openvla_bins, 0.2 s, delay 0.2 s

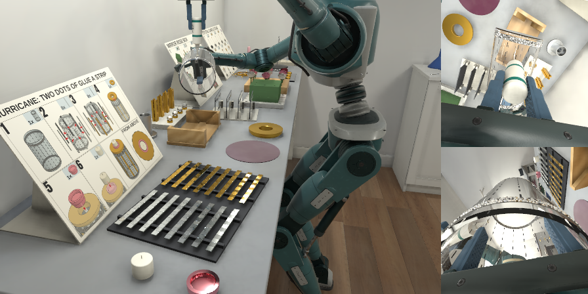R -77 -270 1233, 2 41 -91, 9 91 41, 82. L -73 -378 1116, 0 92 38, -100 1 -3, 29. Base. Camera 459, 0 -92 -40

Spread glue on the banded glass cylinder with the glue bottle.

128 128 128 128 141 98 255 128 126 127 128 128 128 59 128 128 128
